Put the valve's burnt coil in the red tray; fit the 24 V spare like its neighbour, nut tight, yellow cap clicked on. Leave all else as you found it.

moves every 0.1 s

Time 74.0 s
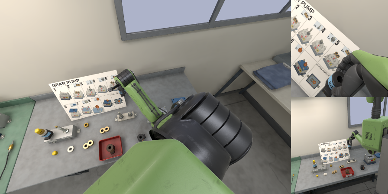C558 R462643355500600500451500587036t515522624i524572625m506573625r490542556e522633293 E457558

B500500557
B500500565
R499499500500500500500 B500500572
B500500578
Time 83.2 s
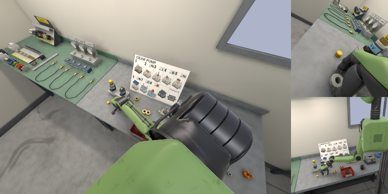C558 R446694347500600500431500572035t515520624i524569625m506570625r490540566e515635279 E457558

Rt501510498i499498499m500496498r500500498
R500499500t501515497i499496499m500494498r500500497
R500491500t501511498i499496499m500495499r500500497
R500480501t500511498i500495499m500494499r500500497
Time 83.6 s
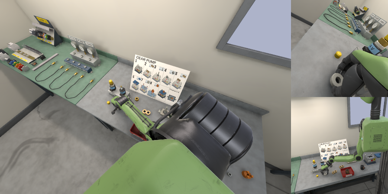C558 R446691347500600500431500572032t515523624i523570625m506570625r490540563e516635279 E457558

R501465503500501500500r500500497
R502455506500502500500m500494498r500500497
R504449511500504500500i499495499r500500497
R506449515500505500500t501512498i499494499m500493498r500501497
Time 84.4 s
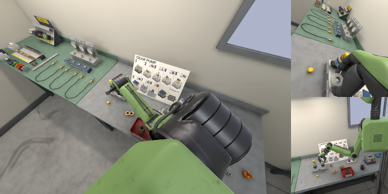C558 R452655361500600500445500583031t515524624i524569625m506569625r490542556e515632292 E457558

R513473534500512500500r500501499
R512485531500511500500
R509501522500507500500
R506510512500504500500
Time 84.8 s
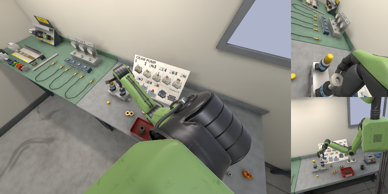C558 R455650371500600500456500590031t515523624i524569625m507569625r490543556e516628302 E457558

R503510505
hold
R500500500
hold
R500501500t502518496
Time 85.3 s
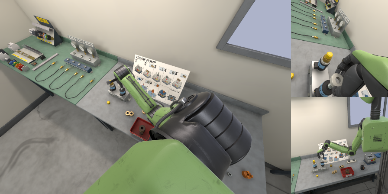C558 R456652373500600500457500590031t515523624i524569625m507569625r490543556e517629302 E457558

R500508500500499500500
R500514500
R500516500
R499512501500499500500
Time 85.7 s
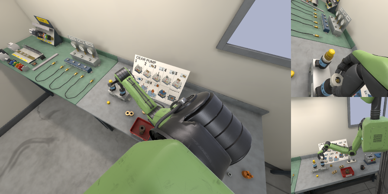C558 R456657373500600500456500590031t515523624i524569625m507569625r490543556e517629301 E457558

R500511500
R500511499
R500513499500499500500
R500513500
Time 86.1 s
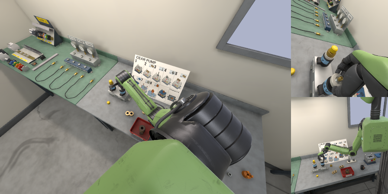C558 R456661373500600500455500589031t515524624i524569625m507569625r490543556e518630300 E457558

R500511500
R500508500
hold
R499502499t502513497i499494499m499493498
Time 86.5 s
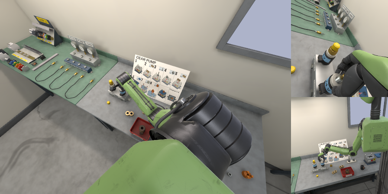C558 R456665373500600500455500589031t515523624i524569625m507569625r490543556e518630299 E457558

Rt501505499i500498499m500498499
R500502500t500499500i500501500m500501500
Rt500498500i500502500m501502500
Rt500497500i500503500m500503500
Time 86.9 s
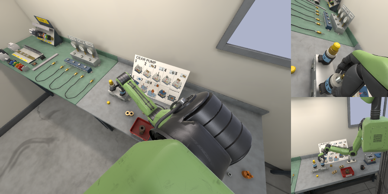C558 R456665373500600500455500589035t515521624i524571625m507571625r490543556e518630299 E457558

Rt500496500i500504500m500504500
R500500500t500494500i500506500m500506500r500498504
Rt500496500r500497506
Rr500498508
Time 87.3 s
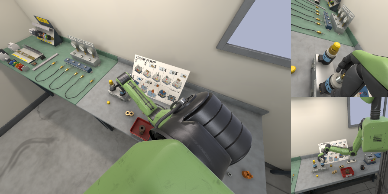C558 R456666373500600500455500589046t515516624i524577625m507577625r490540560e518630299 E457558

R500497500
R500488500r500500504
R500477500500501500500t500501500i499500500m500499500
R500467501500502500500t500507500i499497500m500497500
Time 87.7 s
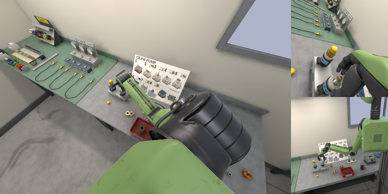C558 R456661373500600500455500589046t515516624i524577625m507578625r490540565e518630300 E457558

R502467501500503500500t500503500r500500501
R510482503500505500500t500506499i500497500m500497499r500501500
R520501504500507500500t500499500i500499500m500499500r500500501
R532521501500509500500
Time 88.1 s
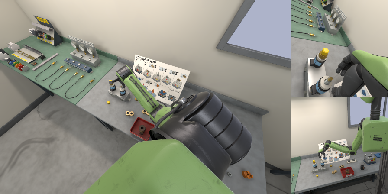C558 R460654374500600500461500592037t515522624i523574625m507574625r490540566e520629303 E457558

R539532495500509500500
R541540489500507500500
R538543486500505500500
R533547486
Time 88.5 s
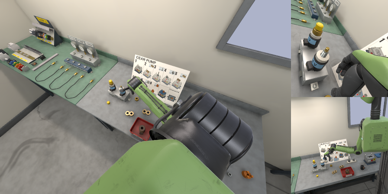C558 R477671370500600500471500596040t515519624i523574625m507574625r490540566e535632296 E457558

R526547488
R516540492500499500500
R507530496500498500500
R502516499
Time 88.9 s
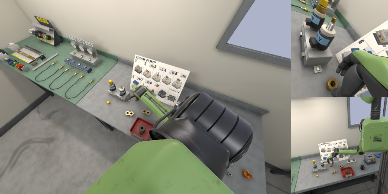C558 R483686367500600500470500595040t515519624i523574625m507574625r490540566e542633290 E457558

R500505500
hold
hold
R500506499500499500500t500501500m500499500
R500512499500498500500t500506499i500497500m500497499r500500499
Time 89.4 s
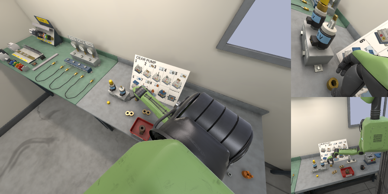C558 R483687367500600500469500595040t515519624i523574625m507574625r490540566e542633290 E457558

R500516498t500501500i501500500m500499500
R500515500500498500500i500499500
R500510500i500501500
hold
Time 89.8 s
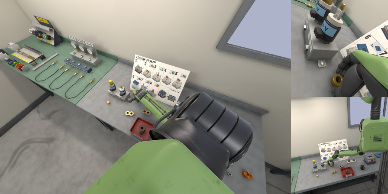C558 R483693367500600500467500594037t515521624i524573625m507573625r490540566e541634289 E457558

hold
hold
Rt500505500i500495500m500495500
R500501500
Rt500505500i500495500m500495500
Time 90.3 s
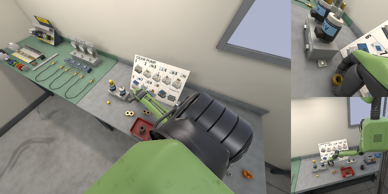C558 R483693367500600500467500594029t515525624i524569625m507569625r490540566e541634289 E457558

Rt500504500i500495500m500495500
Rt500504500i500495500m500495500
Rt500501500i500499500m500499500
Rt501508498i499498499m500498498
Rt502515496i499495498m499495497r500500497
Rt502518495i499492498m499492497
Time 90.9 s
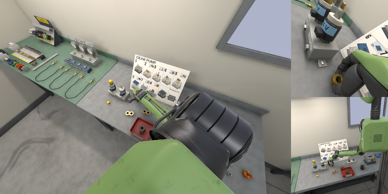C558 R483693367500600500467500594025t515527624i523567625m506567625r490540565e541634289 E457558

R500498500t501516496r500500497
R500488500500501500500i499490498r500500497
R499476500500502500500m500492497
R495461501500503500500t501516495r500500497
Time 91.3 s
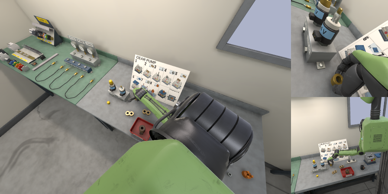C558 R483690367500600500468500595024t515528624i524567626m506566625r490540561e542633289 E457558

R491450502500504500500
R483444504i499491497r500501497
R477446504500500500500
R470450506500497500500
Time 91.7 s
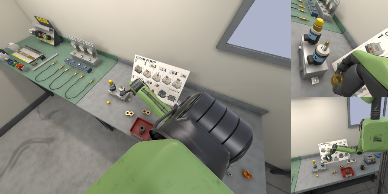C558 R477668368500600500471500596024t515527624i524566625m506566625r490541558e538632294 E457558

R464453507500494500500m500493498r500501499
R460461509500492500500
R459470509499491500500
R467486507499492500500r500501499
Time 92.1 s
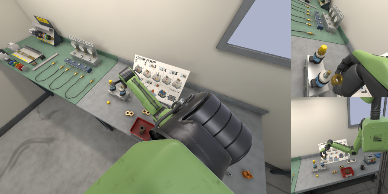C558 R462651371500600500462500593024t515527624i524566625m506566625r490542557e522630301 E457558

R477499504500493500500
R489505501
hold
hold
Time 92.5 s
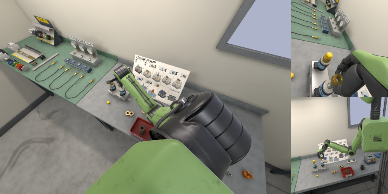C558 R456651373500600500456500590024t515528624i524566625m506566625r490543556e517628302 E457558

R500507500
R500515500500499500500
R500517500
R500513500
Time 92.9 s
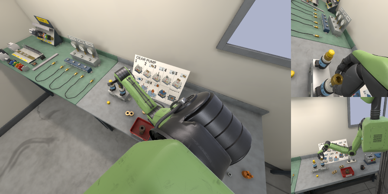C558 R456655373500600500456500590024t515528624i524566625m506566625r490543556e517629301 E457558

R500510500
R500510499
R500507499
R500503500500502502500
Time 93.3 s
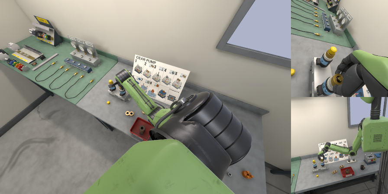C558 R456660373500600500455500590024t514528624i524566625m506566625r490543556e518630300 E457558

R501501500497513509500
R503501500494526518500t502513497i499494499m500494498
R504501499494533527500t501504499i500498499m500498499
R505502499495532530500t501499500i500501500m500501500
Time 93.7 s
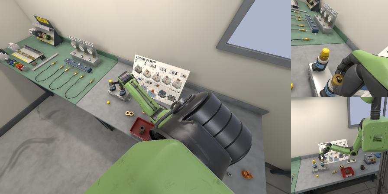C558 R456660373477597497484499599025t513527624i524566625m507567625r490543556e522631298 E457558

R504501499497521521500t501498500i500502500m500502500
R502501499499509509500t501497500i500503500m500503500
Rt501496500i500504500m500503500
Rt501492500i500508500m500508500r500498504
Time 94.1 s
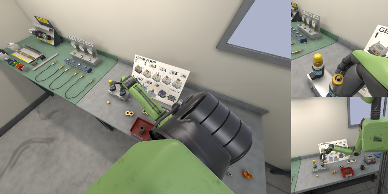C558 R457660373459591501502500600031t514524624i524570625m507570625r490543556e527632295 E457558

Ri500506500m500506500r500499505
Rr500499505
R500499500500499499500r500499506
R500500498505491495500r500499505
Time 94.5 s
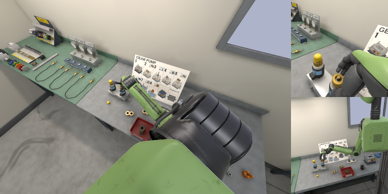C558 R457660373460591501502500600044t514517624i524576625m507576625r490541562e527632295 E457558

R500501496511481489500
R501502493518473485500i499500500
R501502492523470484500r500500501
R501503492524473486500
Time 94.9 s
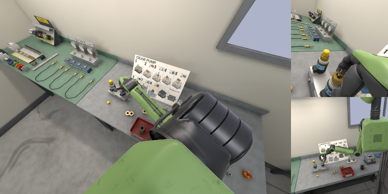C558 R458661371475596512468480593045t514517624i524577625m507576625r490540566e530634292 E457558

R501503494522478489500i500499500
R507502498515488494500
R515501501507497498500
R520501500i500495500
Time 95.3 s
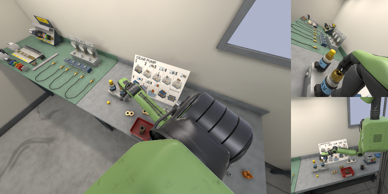C558 R461662371481594529448465578048t514517624i525582626m507577626r490540566e536635288 E457558

R522500496500502500500i499491500
R516500488499501500500i498488499
R507500480499499500500i499486499
R494500477499497500500i500488498
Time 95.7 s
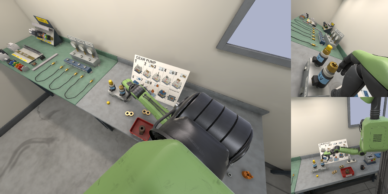C558 R466662367482594529449466579044t514517624i522576625m507577625r490540566e542634285 E457558

R484500480500496500500
R480501485500496500500i501501500
R480501489500496500500i500505501
R478502495499497500500t501500500i500506501m501504501
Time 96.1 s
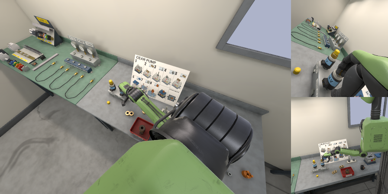C558 R461662362480594528444465576040t514517624i524572625m506572624r490540566e538636281 E457558

R476502502499498500500m501506501
R483502511m501508502
R493502518500502500500m500509502
R506501519500503500500
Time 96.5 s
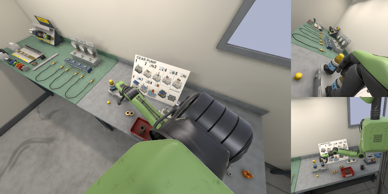C558 R455662365480594528444465575044t515517624i523576625m507577625r490540566e532636283 E457558

R515501517499504500500
R521500515499505500500
R522500513499505500500m498494499
R524500506500504500500m499493499
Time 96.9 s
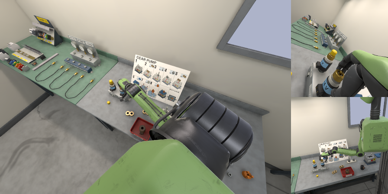C558 R459662370481594528447466578050t515517624i525581626m507582626r490540566e536635287 E457558

R524500498500503500500i498492499m500495499
R517500488500501500500i498489500m500498500
R507500481500498500500i499487499
R495500478500497500500i501489499
